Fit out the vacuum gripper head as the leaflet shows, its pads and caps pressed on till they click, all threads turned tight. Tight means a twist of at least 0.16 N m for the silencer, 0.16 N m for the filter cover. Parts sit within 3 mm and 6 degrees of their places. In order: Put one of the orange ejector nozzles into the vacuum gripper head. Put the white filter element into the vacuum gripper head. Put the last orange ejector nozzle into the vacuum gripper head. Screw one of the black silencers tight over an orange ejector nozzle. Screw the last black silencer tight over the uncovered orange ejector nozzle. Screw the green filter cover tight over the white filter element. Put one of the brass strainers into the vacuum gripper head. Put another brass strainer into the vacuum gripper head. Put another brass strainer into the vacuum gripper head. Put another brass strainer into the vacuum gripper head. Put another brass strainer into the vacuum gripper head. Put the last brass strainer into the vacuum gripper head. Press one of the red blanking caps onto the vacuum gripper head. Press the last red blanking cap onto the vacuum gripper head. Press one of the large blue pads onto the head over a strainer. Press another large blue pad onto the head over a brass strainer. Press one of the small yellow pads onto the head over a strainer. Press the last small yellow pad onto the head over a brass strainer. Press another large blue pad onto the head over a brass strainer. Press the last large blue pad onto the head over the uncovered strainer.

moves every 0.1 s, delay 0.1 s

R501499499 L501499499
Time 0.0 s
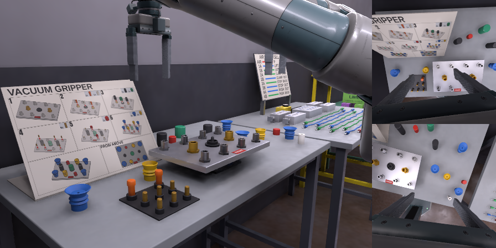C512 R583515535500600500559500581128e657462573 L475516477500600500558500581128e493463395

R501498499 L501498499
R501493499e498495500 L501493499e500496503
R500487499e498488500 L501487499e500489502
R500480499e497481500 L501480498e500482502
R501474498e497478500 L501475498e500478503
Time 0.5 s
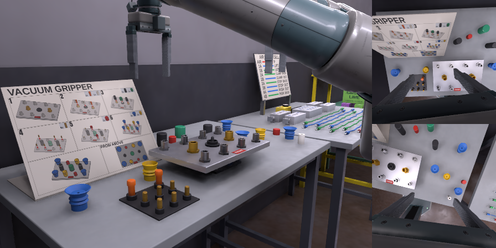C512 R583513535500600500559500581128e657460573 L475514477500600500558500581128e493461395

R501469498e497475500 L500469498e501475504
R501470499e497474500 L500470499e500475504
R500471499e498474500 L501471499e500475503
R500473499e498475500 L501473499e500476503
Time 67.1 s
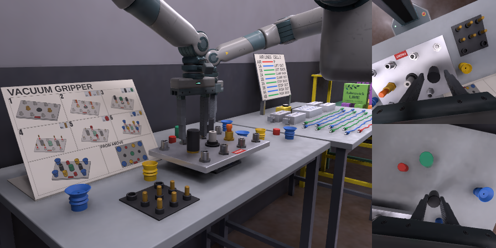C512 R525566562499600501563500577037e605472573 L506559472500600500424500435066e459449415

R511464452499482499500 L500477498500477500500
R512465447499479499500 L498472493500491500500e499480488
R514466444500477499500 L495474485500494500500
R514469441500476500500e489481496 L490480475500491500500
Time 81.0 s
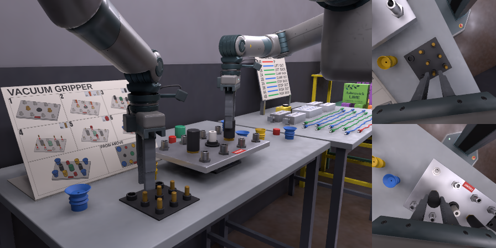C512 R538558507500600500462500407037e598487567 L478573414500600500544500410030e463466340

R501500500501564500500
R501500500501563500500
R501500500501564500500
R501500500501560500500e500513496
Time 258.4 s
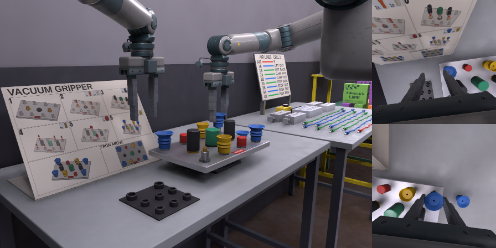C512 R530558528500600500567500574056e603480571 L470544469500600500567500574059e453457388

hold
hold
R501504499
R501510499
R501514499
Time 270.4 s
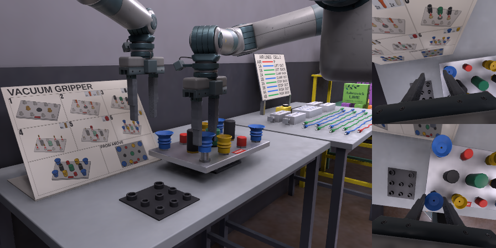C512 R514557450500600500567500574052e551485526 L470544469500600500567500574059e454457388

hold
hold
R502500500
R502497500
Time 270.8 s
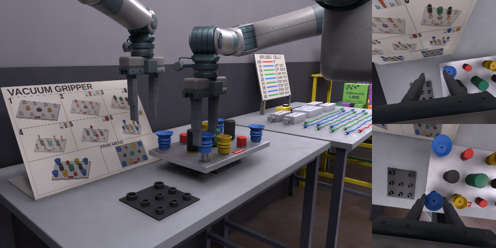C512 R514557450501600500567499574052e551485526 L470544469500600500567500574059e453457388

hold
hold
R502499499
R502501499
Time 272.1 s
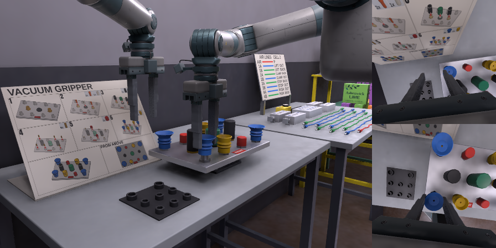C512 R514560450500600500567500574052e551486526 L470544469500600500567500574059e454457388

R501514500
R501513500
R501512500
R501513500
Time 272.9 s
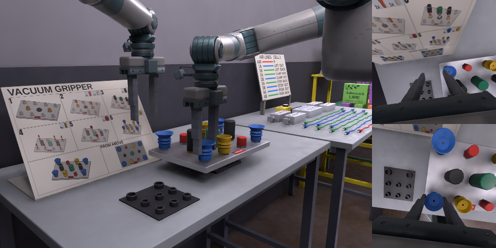C512 R514563450500600500567500574052e552488525 L470544469500600500567500574059e453457388

R501505500
R501500500
R501498500
R501496500
hold
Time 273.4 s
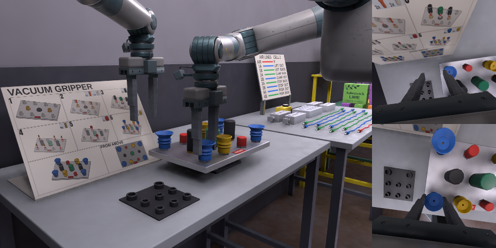C512 R514563450500600500567500574052e552488525 L470544469500600500567500574059e454457388

hold
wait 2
R501496500500500500519
hold
hold
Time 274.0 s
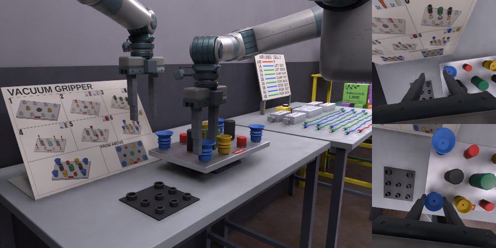C512 R514563450500600500567500574063e552488526 L470544469500600500567500574059e454457388

hold
R502499500
R502495500
R502489500
R501481500
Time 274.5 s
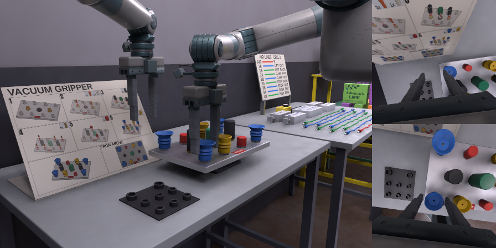C512 R514562450500600500567500574071e552487526 L470544469500600500567500574059e453457388

R502475502
R507471508
R513469515
R521468525
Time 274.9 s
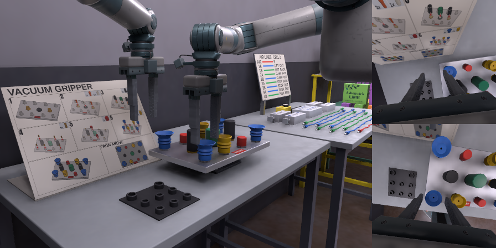C512 R514554451500600500567500574071e551483527 L470544469500600500567500574059e453457388

R526468532500500500518
R531469539
R534470542
R536471545
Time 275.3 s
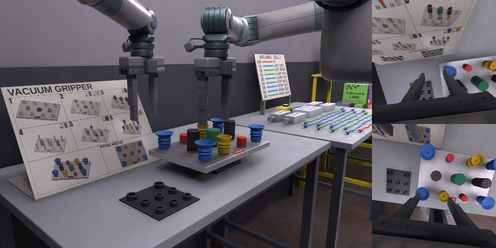C512 R522543461499600500567500574089e558476538 L470544469500600500567500574059e454457388

R537473546
R537475545
R536477543
R533479540
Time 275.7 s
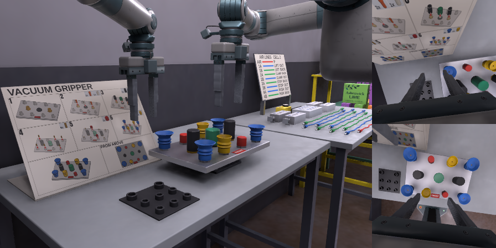C512 R534533478499600500567501574089e571469554 L470544469500600500567500574059e453457388

R529482536
R523485528
R517487521
R511489512
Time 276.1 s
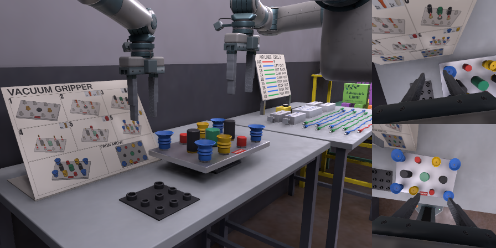C512 R544527491499600500567501574089e586464564 L470544469500600500567500574059e453457388

R506492506
hold
hold
hold
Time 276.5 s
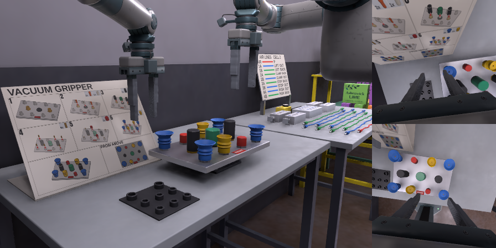C512 R546524494500600500567500574089e590463567 L470544469500600500567500574059e453457388

R501499499
hold
R501499499
R501499499
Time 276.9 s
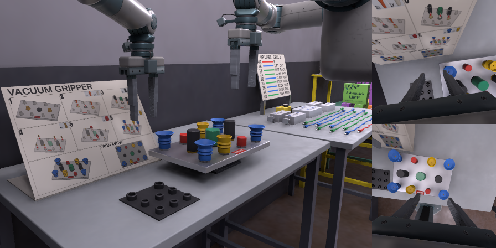C512 R546524494500600500567500574089e589462567 L470544469500600500567500574059e453457388

hold
hold
hold
hold
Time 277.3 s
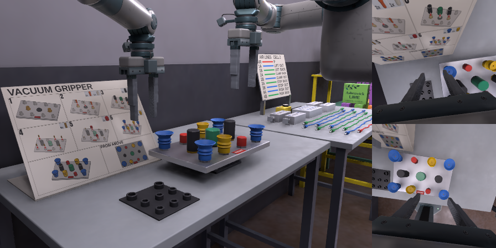C512 R546524494500600500567500574089e589462566 L470544469500600500567500574059e453457388

done
